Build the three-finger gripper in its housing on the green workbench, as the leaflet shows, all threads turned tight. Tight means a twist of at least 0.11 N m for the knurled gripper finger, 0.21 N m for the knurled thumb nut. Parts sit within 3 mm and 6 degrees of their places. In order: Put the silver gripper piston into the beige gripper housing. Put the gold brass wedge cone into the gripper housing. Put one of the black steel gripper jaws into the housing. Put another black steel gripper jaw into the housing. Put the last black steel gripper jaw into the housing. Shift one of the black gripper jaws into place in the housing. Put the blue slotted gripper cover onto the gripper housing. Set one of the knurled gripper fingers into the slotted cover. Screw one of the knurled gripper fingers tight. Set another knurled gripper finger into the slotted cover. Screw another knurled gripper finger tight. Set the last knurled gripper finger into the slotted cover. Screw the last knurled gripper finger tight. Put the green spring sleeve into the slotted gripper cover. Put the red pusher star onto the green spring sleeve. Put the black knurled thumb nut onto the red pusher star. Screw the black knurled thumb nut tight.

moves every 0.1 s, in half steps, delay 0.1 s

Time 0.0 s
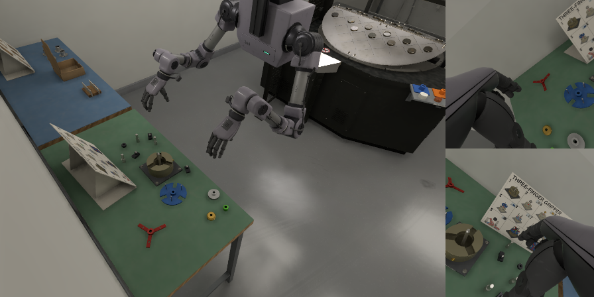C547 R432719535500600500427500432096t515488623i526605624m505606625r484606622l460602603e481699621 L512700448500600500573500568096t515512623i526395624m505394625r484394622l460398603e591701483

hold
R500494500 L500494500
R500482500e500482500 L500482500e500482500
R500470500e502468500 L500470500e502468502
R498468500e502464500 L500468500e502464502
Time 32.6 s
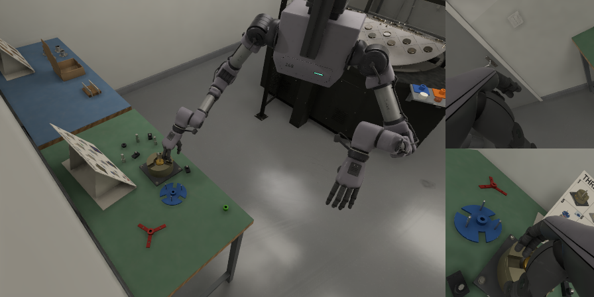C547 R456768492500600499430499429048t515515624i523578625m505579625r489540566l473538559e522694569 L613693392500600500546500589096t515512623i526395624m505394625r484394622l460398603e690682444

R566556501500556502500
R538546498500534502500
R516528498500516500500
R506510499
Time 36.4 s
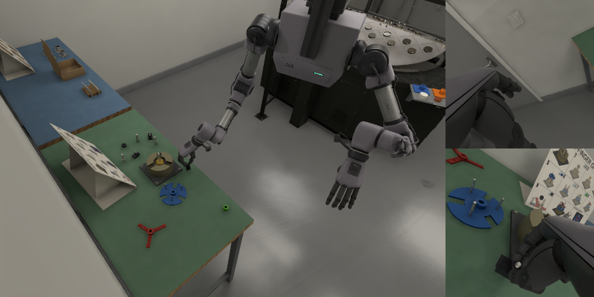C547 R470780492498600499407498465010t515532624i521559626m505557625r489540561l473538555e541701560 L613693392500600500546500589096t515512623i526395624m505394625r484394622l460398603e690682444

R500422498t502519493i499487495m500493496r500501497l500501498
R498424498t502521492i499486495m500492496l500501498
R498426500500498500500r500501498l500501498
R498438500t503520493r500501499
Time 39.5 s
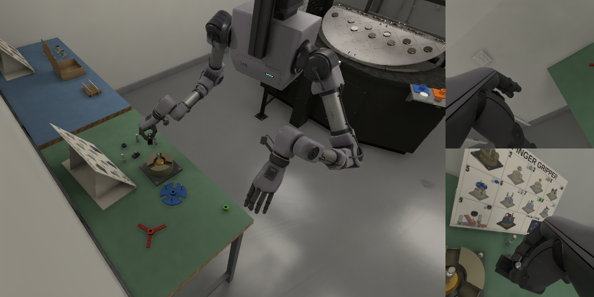C547 R422752509498600500402498480009t514533624i521558626m505556625r488543556l472540551e502697574 L545693385500600500561500580096t515512623i526395624m505394625r484394622l460398603e630682424

hold
hold
hold
R509516493501500494500
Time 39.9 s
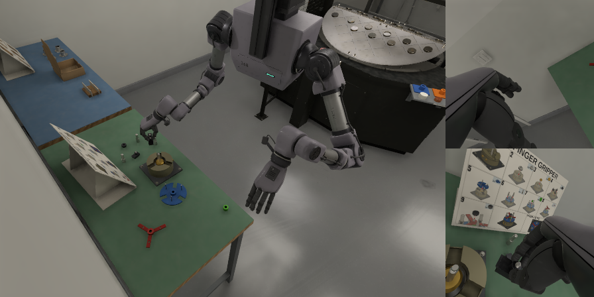C547 R422753508498600500402498480009t514533624i521558626m505556625r488543556l472540551e502697574 L546693385500600500561500580096t515512623i526395624m505394625r484394622l460398603e630682424

R520536486503498488500
R529554479504496484500
R533562478504496480500
R528554481504498482500
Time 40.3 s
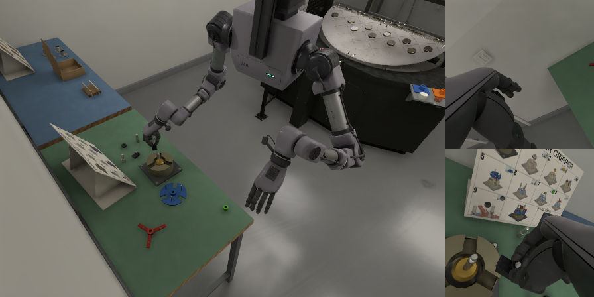C547 R427762505507600502403507479009t514533624i521558626m505556625r488543556l472540551e504699569 L546693385500600500561500580096t515512623i526395624m505394625r484394622l460398603e630682424

R520538486503498488500
R511518493
R502504496500500498500
hold
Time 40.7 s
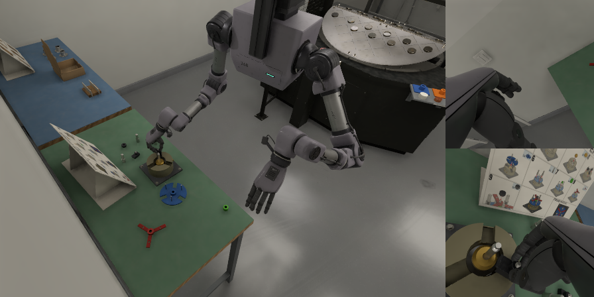C547 R431769503514599504404515478009t514533624i521558626m505556625r488543556l472540551e506702562 L546693385500600500561500580096t515512623i526395624m505394625r484394622l460398603e630682424

Rt504520493i499485494
hold
hold
R502498500
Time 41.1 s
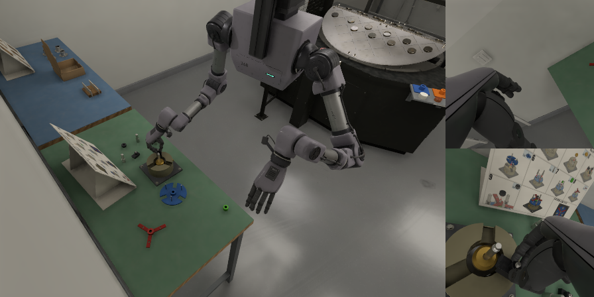C547 R431769503515599504404515478009t515533624i521558626m505556625r488543556l472540551e506702562 L546693385500600500561500580096t515512623i526395624m505394625r484394622l460398603e630682424

hold
R502500500
hold
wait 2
R498506502
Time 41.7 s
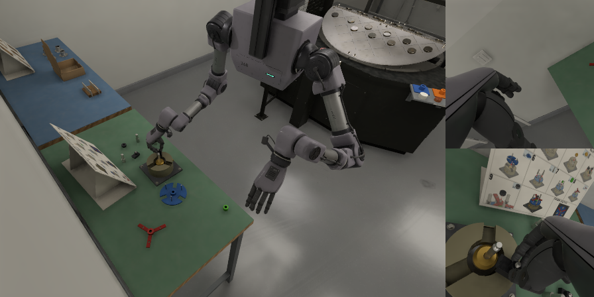C547 R431769503515599504404515478009t515533624i521558626m505556625r488543556l472540551e506702562 L546693385500600500561500580096t515512623i526395624m505394625r484394622l460398603e630682424

R496512504500502502500
R496510502m500494497
R498508500
R498504500
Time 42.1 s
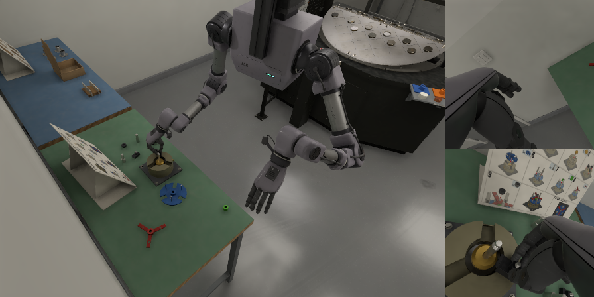C547 R431770503514599504403515479009t515533624i521558626m505556625r488543556l472540551e506702562 L546693385500600500561500580096t515512623i526395624m505394625r484394622l460398603e630682424

R496500500
R494500499
R494500499498500502500
R500502500497500510500
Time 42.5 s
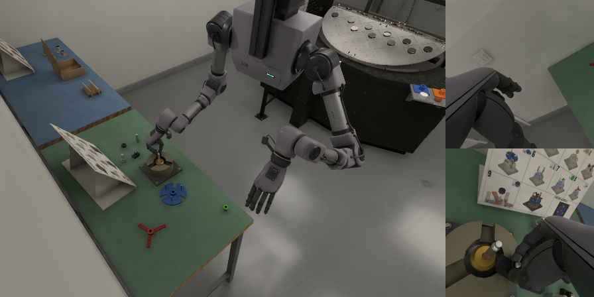C547 R430771503514599504403515479009t515533624i521558626m505556625r488543556l472540551e505702561 L546693385500600500561500580096t515512623i526395624m505394625r484394622l460398603e630682424

R506504501496500518500
R508508501496500520500
R508510503496500520500
R508512503496500514500
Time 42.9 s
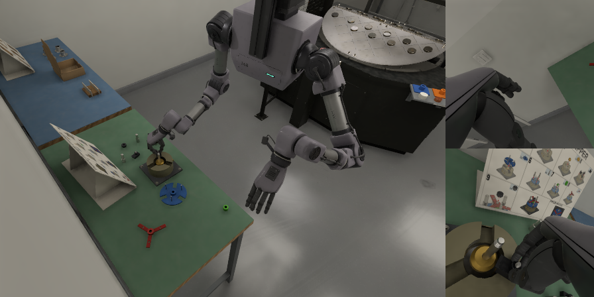C547 R431772503504600501402504478009t515533624i521558626m505556625r488543556l472540551e510702562 L546693385500600500561500580096t515512623i526395624m505394625r484394622l460398603e630682424

R504512502497500506500
R502508500
R502506502500500500500m500495498
hold
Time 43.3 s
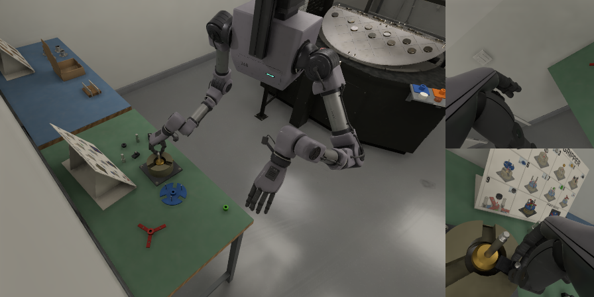C547 R431774503497600499402497478009t515532624i521558626m505556624r488543556l472540551e513701563 L546693385500600500561500580096t515512623i526395624m505394625r484394622l460398603e630682424

hold
Rt501511497i499493497m500498499
Rt500499500i500499500m500499500
Ri500501500m500501500
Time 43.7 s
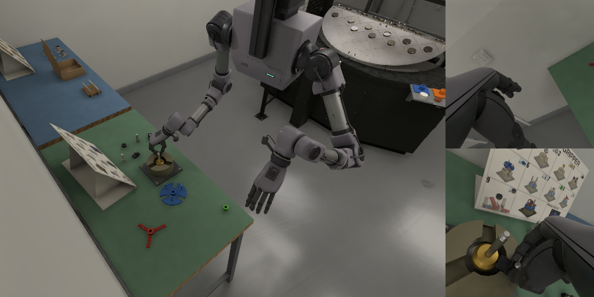C547 R431774503497600499402497478010t515532624i521558626m505556624r488543556l472540551e513701563 L546693385500600500561500580096t515512623i526395624m505394625r484394622l460398603e630682424

hold
Rt500500499i500501500m500502501
Ri500501500m500503501
Rt500496500i501505500m500508501
Rt500494500i501508499m500512501r500498504l500499504
Rt500496501i501506500m500513502r500499505l501498505
Rt500500501m500511502r500499505l501498506
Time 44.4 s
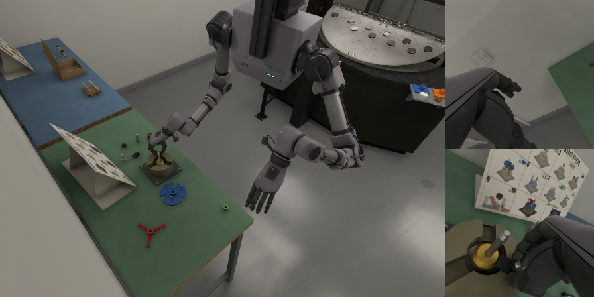C547 R431774503497600499402497478021t515526624i522564626m505561623r488543557l472540552e513701563 L546693385500600500561500580096t515512623i526395624m505394625r484394622l460398603e630682424

R500488500t500502500m500501501r500499505l500499504
R500464500m500497500r500499504l500500503
R481464506500506500500r500499504
R450484514500520500500i500499499m500498500r500499502
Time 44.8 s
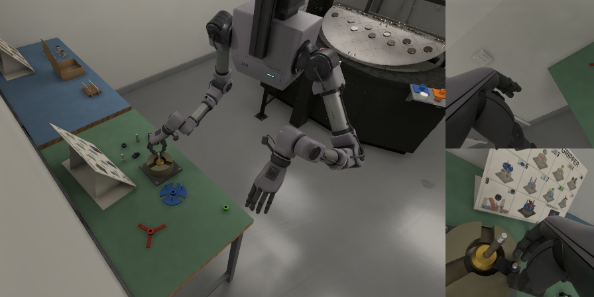C547 R432771503497600499402497478026t515527624i522567626m505568625r489541564l473538558e513701564 L546693385500600500561500580096t515512623i526395624m505394625r484394622l460398603e630682424

R421506521500530500500
R410526526500536500500
R406538528502540500500
R402540527502540500500
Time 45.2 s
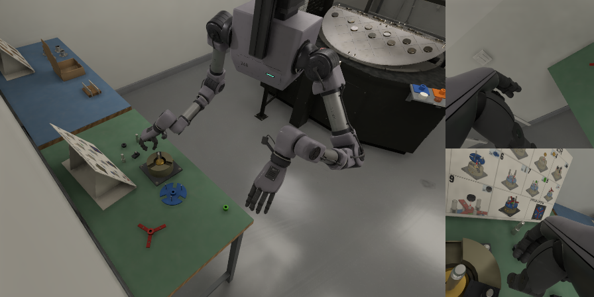C547 R417772508498600499400498498024t515527624i522566625m505567625r489540566l473538559e501701562 L546693385500600500561500580096t515512623i526395624m505394625r484394622l460398603e630682424

R415534525500534500500
R431528522500528502500
R458518513502518502500
R483508504502508500500
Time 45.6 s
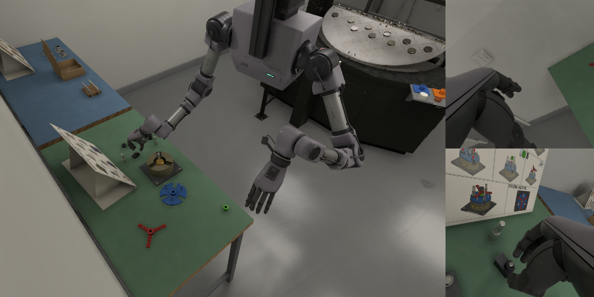C547 R399779513498600500403498523024t515527624i522566625m505566625r489540566l473538559e486701552 L546693385500600500561500580096t515512623i526395624m505394625r484394622l460398603e630682424

hold
hold
R498518500500502500500t500497500i500504500m500503500
R494536501
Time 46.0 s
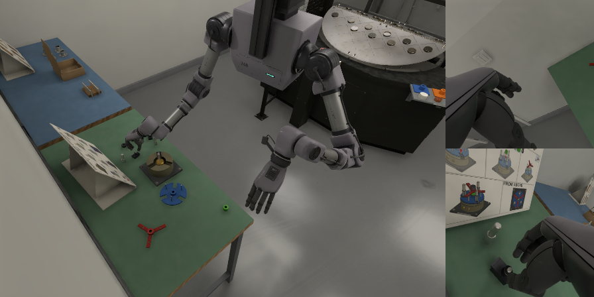C547 R397780514498600501404498527024t515527624i522566625m505566625r489540566l473538559e484701550 L546693385500600500561500580096t515512623i526395624m505394625r484394622l460398603e630682424

R496536500
R500528500m500501500
R502516500
R500506500
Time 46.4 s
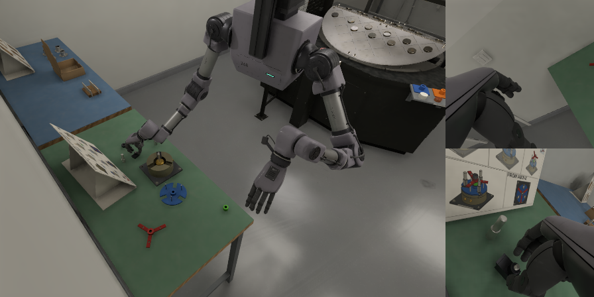C547 R396787514498600501404498528031t515524624i523570625m505569625r489540566l473538559e482700544 L546693385500600500561500580096t515512623i526395624m505394625r484394622l460398603e630682424

hold
hold
Rt500501500i500499500m500498500
Rt500504500i500496500m500495500
Rm500495500
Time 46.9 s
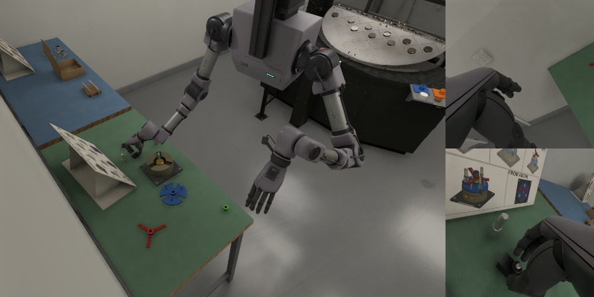C547 R396788514498600501404498528029t515525624i523569625m505569625r489540566l473538559e482700544 L546693385500600500561500580096t515512623i526395624m505394625r484394622l460398603e630682424

Rt500504500i500496500m500495500
Rt500503500i500496500m500495500
Rt500503500i500496500m500495500
Rt500503500i500496500m500494500
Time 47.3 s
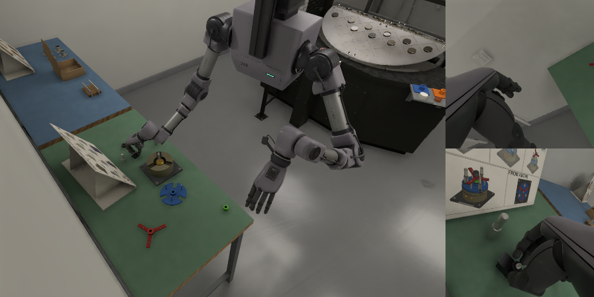C547 R396788514498600501404498528019t515529624i522564625m505562626r489540566l473538559e482700544 L546693385500600500561500580096t515512623i526395624m505394625r484394622l460398603e630682424

Rt500499500i500496500m500494500
Ri500496500m500494500
Ri500496500m500500499
Ri500496500m500501499
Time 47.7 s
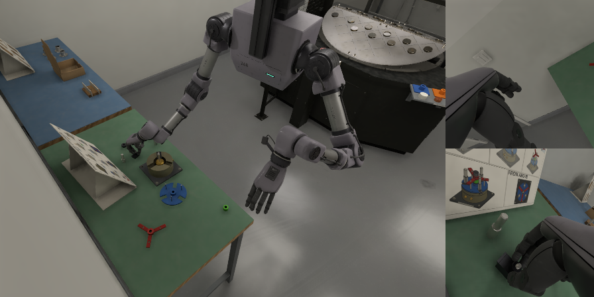C547 R396788514498600501404498528014t515528624i522559625m505556626r489540566l473538559e482700544 L546693385500600500561500580096t515512623i526395624m505394625r484394622l460398603e630682424

Ri500496500
Rt500505499i500499499m500497499
Rt501511497i500496498m500494498r500500498l500500498
R500496500t501511498r500500497
R500474500t501511497i500495498m500495498r500500497l500500497
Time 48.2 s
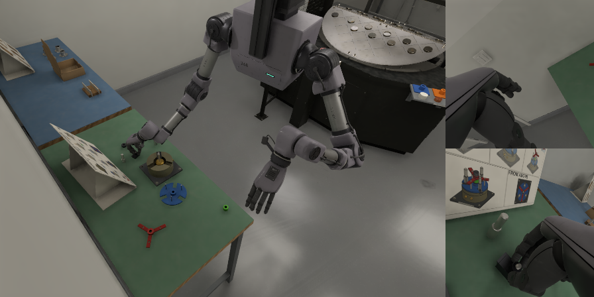C547 R396788514498600501404498528012t515530624i521557625m505556625r489540565l473538559e482700544 L546693385500600500561500580096t515512623i526395624m505394625r484394622l460398603e630682424

R500450498500494502500t501513497i499493498m500494497r500500497
R507434493500478502500t501513496m500493497r500500497l500500498
R514432485502460502500t501514496r500500497l500500498
R520446480502442502500t502516495i499491497m500492496r500500497l500500498
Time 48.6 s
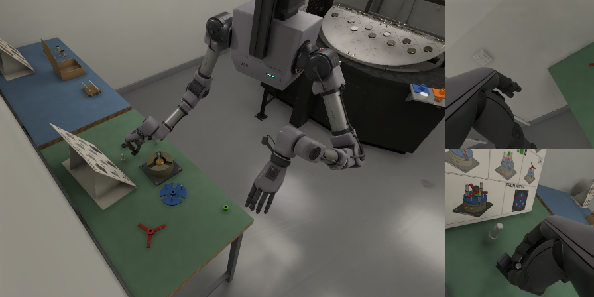C547 R397779513497600501402497521010t515531624i521557625m505556625r489540561l473538556e485701552 L546693385500600500561500580096t515512623i526395624m505394625r484394622l460398603e630682424

R527464475500430504500t502518494i499490496m500491495r500501497l500501498
R529478473500424504500t502519494m500490495l500501498
R527486473500424504500r500501498l500501498
R525488473498422504500r500501499l500501498
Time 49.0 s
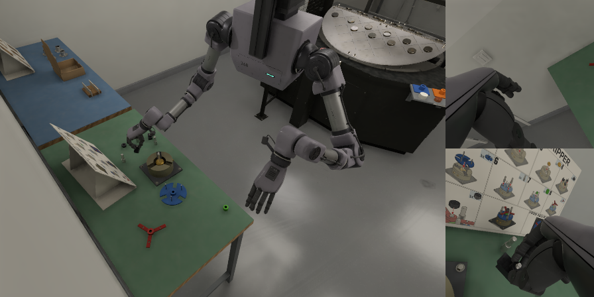C547 R402770508494600500404495472010t515531624i521557625m505555625r488541558l473539553e489699565 L546693385500600500561500580096t515512623i526395624m505394625r484394622l460398603e630682424

R527490475498422504500
R525490475496424504500r500501499l500501499
R525488473496422504500
R525488475496424502500
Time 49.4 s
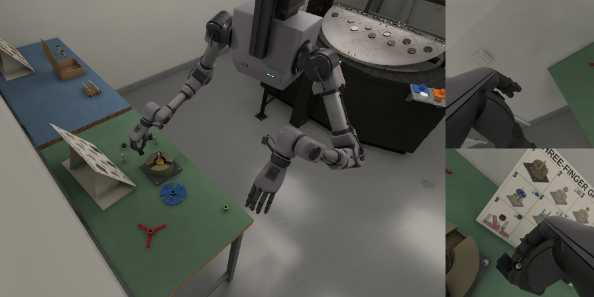C547 R408768502492600495435491424010t515531624i521557625m505555625r488542556l472540551e485695572 L546693385500600500561500580096t515512623i526395624m505394625r484394622l460398603e630682424

R525488475496424502500
R525488473494422499500
R523488472494422499500
R523488472494422499500
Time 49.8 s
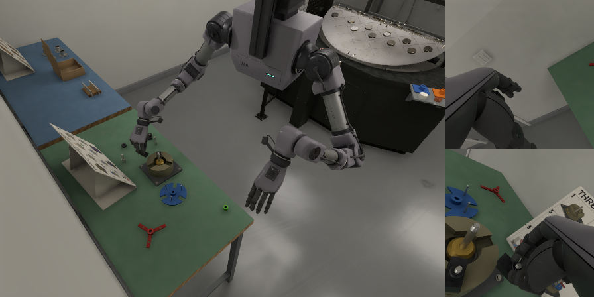C547 R414766496495599489487488402010t515531624i521557625m505555625r488542556l472540551e475690574 L546693385500600500561500580096t515512623i526395624m505394625r484394622l460398603e630682424

R523488472494422497500
R523488472496424498500
R523490470496424498500
R525496471496422496500
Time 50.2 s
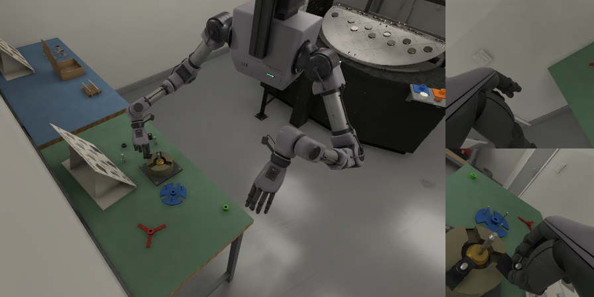C547 R420763490502599484543485411010t515531624i521557625m505555625r488542556l472540551e466690563 L546693385500600500561500580096t515512623i526395624m505394625r484394622l460398603e630682424

R521502470496426496500
R514522479498448496500
R512538487500468496500
R507530495502486498500
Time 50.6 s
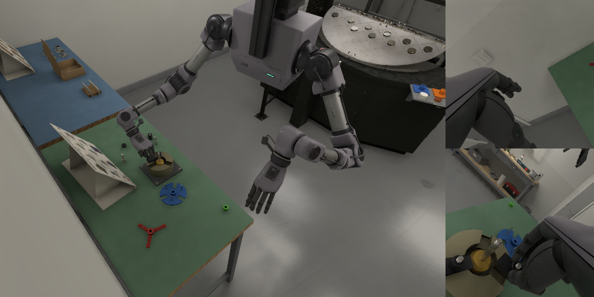C547 R425765485512598484580481443010t515531624i521557625m505555625r488542556l472540551e460690540 L546693385500600500561500580096t515512623i526395624m505394625r484394622l460398603e630682424

R502508496502496500500
R500500502
hold
R500500500
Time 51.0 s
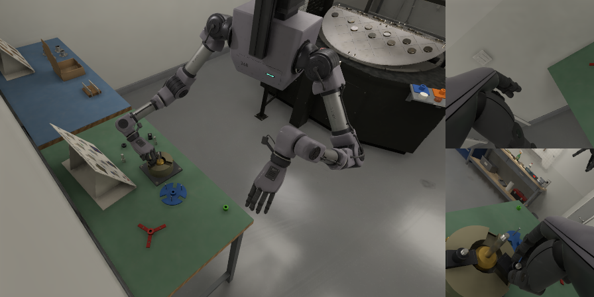C547 R426769484513598486584481449010t515531624i521557625m505555625r488542556l472540551e459689534 L546693385500600500561500580096t515512623i526395624m505394625r484394622l460398603e630682424

R500506500500504498500
R502512500500506498500
R500512500
R500508500500502500500
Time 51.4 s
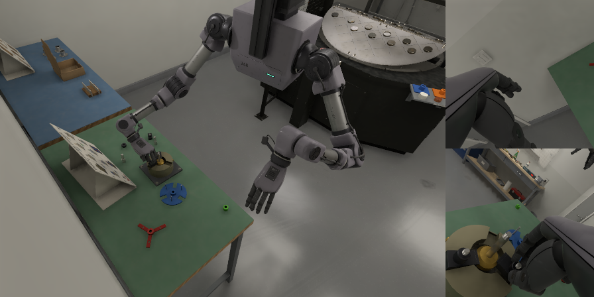C547 R426771484514598486582480447010t515531624i521557625m505555625r488542556l472540551e459689533 L546693385500600500561500580096t515512623i526395624m505394625r484394622l460398603e630682424

R498502502
R498500504
R495500506
R496500504502500502500
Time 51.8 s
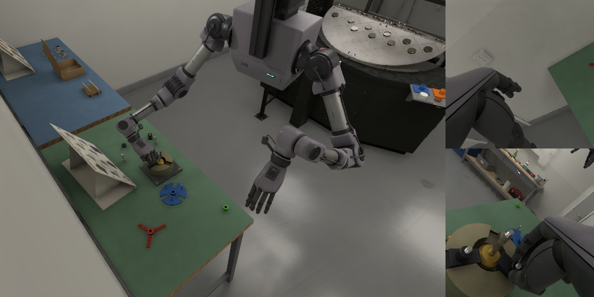C547 R426771485514598485582480446010t515531624i521557625m505555625r488542556l472540551e459689532 L546693385500600500561500580096t515512623i526395624m505394625r484394622l460398603e630682424

R498504500507500507500
R502506496513500512500
R505508494517500514500
R505510494515500514500
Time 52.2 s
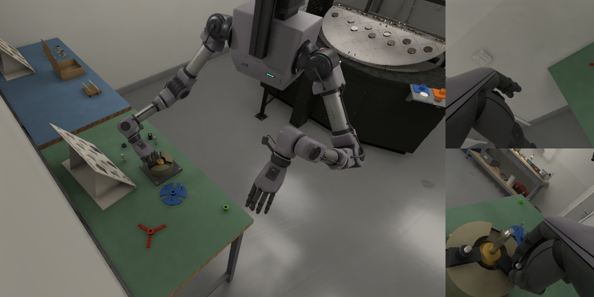C547 R426772484509599492583488445010t515531624i521557625m505555625r488542556l472540551e461690533 L546693385500600500561500580096t515512623i526395624m505394625r484394622l460398603e630682424

R502512496511500511500
R502512498
R500506498502500502500
hold
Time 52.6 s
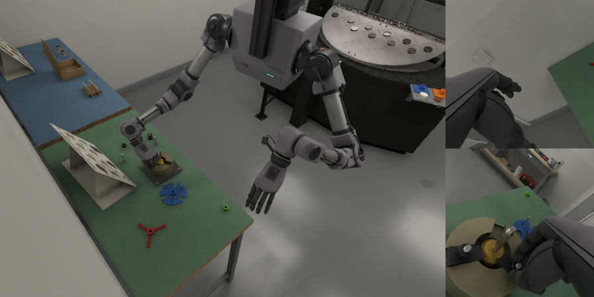C547 R426775484502600498583497445010t515531624i521557625m505555625r488542556l472540551e465692532 L546693385500600500561500580096t515512623i526395624m505394625r484394622l460398603e630682424

hold
R500502500t502515495i499493497m500492496
Rt501505499i500498499m500497499
Rt500499500i500501500m500501500
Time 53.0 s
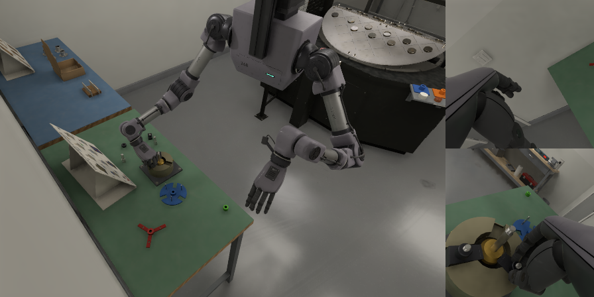C547 R426775484502600498583497445010t515531624i521557625m505555625r488542556l472540551e465692531 L546693385500600500561500580096t515512623i526395624m505394625r484394622l460398603e630682424

hold
Rt499499500
Rt500498500i500500499m500501500
Rt500496500i500502500m500503500
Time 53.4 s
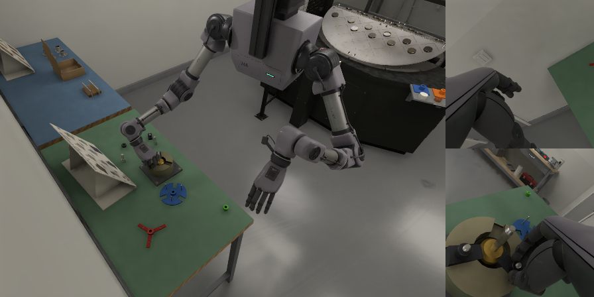C547 R426775484502600498583497445013t515530624i522559625m505557625r488542556l472540551e465692531 L546693385500600500561500580096t515512623i526395624m505394625r484394622l460398603e630682424

Rt500493500i501508500m500508499r500499503l500499502
Rt500492500m500509499r500498506l500499504
Rt500493501i500505500m500506500r500498506l500499505
R500496500t500495501i500501500r500499506l500499505
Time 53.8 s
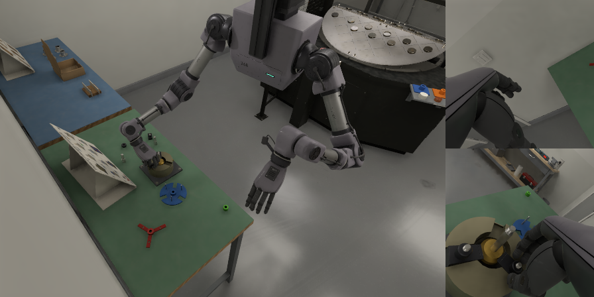C547 R426775484502600498583497445026t515525624i522566625m505566624r489541560l473539554e465692531 L546693385500600500561500580096t515512623i526395624m505394625r484394622l460398603e630682424

R500478500r500500504l500499504
R498460502500502500500t500501500r500500503l500499503
R492450515500514500500t500504500
R488454531500528500500t500505500r500500501
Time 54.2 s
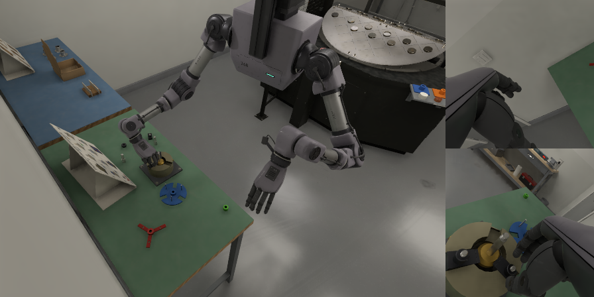C547 R426769484502600498582498443029t515522624i522567625m505567625r489540565l473538559e465693535 L546693385500600500561500580096t515512623i526395624m505394625r484394622l460398603e630682424

R482484554500546498500t500504500
R474516572500562498500
R470532585498568500500
R470532591498564500500
